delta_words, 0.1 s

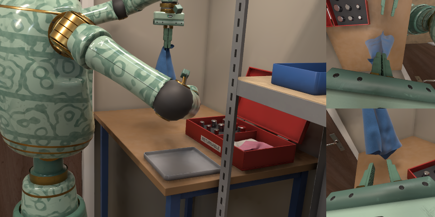R 35 284 1257, -23 21 95, 97 1 24, 32. L 20 102 1373, 0 100 0, -99 0 -15, 2. Base. Camera 449, 1 25 97, 100 -5 0

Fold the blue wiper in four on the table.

R right 0 L right 0 tipaway 0 close 2 B500500500
